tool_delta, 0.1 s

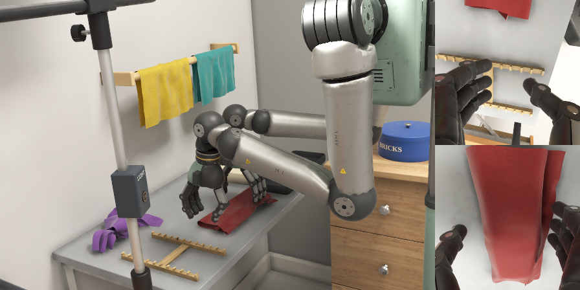R 17 585 1332, -1 100 -1, 81 0 -59, 107, tips 0 -63 145, 23 62 147, 0 62 147, -23 62 147. L -82 531 1103, -15 98 9, 83 17 -53, 39, tips 0 29 145, 23 -28 146, 0 -28 146, -23 -28 147. Base. Camera 1393, -3 31 95, 100 9 0

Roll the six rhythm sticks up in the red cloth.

R521496499500500500501t500499500i500500500m500500500r500500500 L500500500t500500500i500500500m500500500r500500500 B500500500
